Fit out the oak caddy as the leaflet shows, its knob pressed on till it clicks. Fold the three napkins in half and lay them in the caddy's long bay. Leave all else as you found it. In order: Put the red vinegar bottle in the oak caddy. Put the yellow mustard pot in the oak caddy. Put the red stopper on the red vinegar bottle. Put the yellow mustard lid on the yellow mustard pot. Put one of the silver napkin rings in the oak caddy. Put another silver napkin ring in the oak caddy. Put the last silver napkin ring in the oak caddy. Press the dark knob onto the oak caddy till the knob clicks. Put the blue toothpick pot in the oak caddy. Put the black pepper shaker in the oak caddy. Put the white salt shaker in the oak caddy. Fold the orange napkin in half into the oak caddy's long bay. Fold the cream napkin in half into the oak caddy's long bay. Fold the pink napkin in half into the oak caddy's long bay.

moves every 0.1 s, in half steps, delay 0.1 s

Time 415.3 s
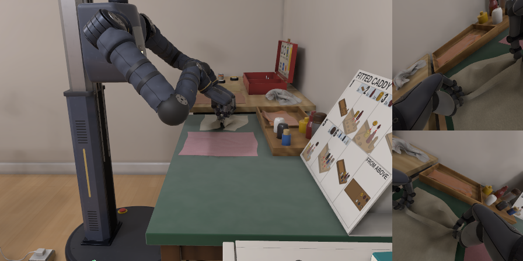C517 R521591583503598521599500487000t513539623i517552624m507545563r490543556l478542551e481562498 L528599624499599488401501513000t518458622i526444625m504448623r490457556l478458551e469545707

R501496502498498501500 L500482500
R500496500 L500480500t501476488i495515494m502506497
R500496500497500500500 L500480500t500484494i496512496m502500501r500499499l500499499
L500480500t499490497i496509497m502498502
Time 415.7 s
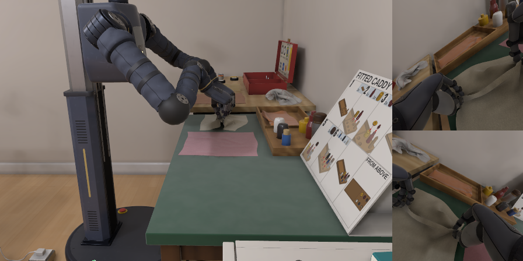C517 R521590583502598520599501487000t513539623i517552624m507545563r490543556l478542551e482562498 L528596625499599487401501513000t518456622i526443626m504453621r490457556l478458551e469544707

R500498500497500500500 L500480500t498490496m501500500
R500498500 L500482500t498489496i496511497m501501500
R500498500498500501500 L500486500500502500500i497511496l501501500
R500498500 L500490500
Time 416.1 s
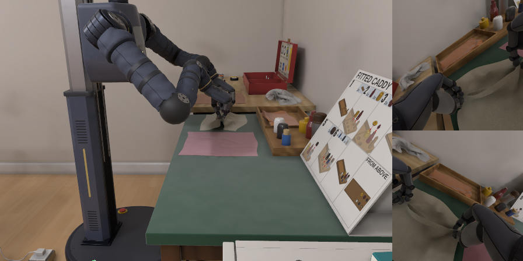C517 R521590583502598518599500487000t513539623i517552624m507545563r490543556l478542551e482562499 L528592625499599487401501513000t520456623i524442627m506452622r490456555l478457550e469542708

L500492500i498512495m500502499
Li498512496
hold
hold
hold
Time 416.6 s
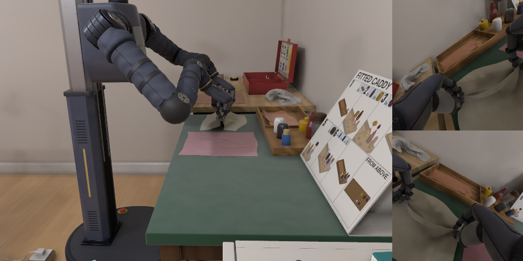C517 R521590583502598518599500487000t513539623i517552624m507545563r490543556l478542551e483561499 L528591625499599487401501514000t520456623i525442627m506452622r490456555l478458550e470541708

Lt497488495
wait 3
R500498500 L500498500
R500494500 L500494500
R500488500 L500490500
R502486499 L500486500
R502480499497500500500 L498480501500498500500
